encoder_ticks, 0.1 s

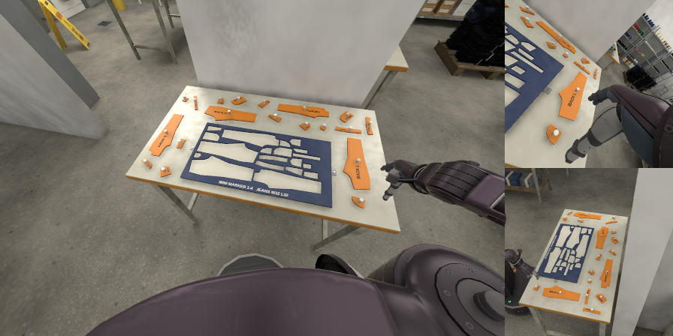R joints 76 112 -102 133 38 -51 73, 302 -430 962, 0 0 -100, 87 -50 0, 81, tips 13 -11 103, 20 89 104, 5 90 105, -9 34 56, -18 33 50. Torso joints 717. Base. Camera 118 -13 1424, 53 -7 -85, -14 -99 0
2918,3322,883,3561,2478,1466,2880,81,13,-11,103,20,89,104,5,90,105,-9,34,56,-18,33,50,717,0,0,2048

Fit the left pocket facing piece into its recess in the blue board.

2914,3327,897,3565,2492,1462,2870,81,13,-10,103,20,89,104,5,90,105,-9,34,56,-18,33,50,689,0,0,2048
